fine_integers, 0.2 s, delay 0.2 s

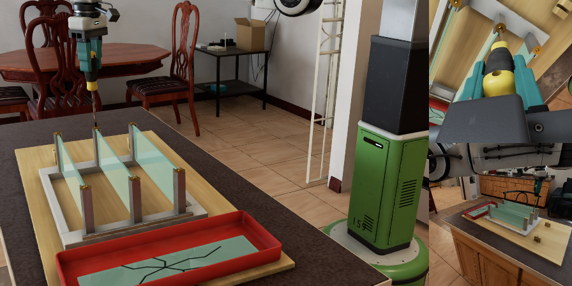R 871 -117 303, 1 -1 -100, -75 -67 -1, 31. Base. Camera 1110 1123 551, -40 -85 -35, -90 43 1
87137,-11749,30349,-28672,12830,-207,3135,0,0,0

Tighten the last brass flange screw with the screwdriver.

87088,-11784,30105,-21380,23157,-168,2185,5,2,1
